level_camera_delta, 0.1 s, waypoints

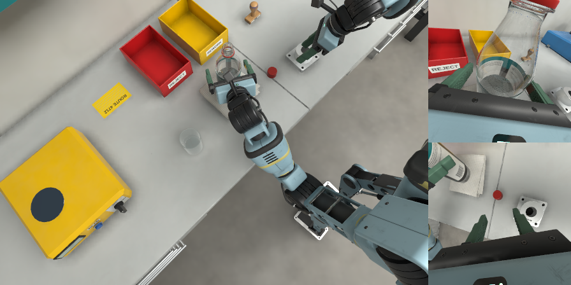R 231 744 515, -46 89 2, 36 16 92, 56. L -6 750 466, -22 34 91, 97 0 24, 110. Camera 880, -6 95 29, 100 6 0

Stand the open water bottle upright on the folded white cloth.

R500500500500500499500 L506491474499500502500
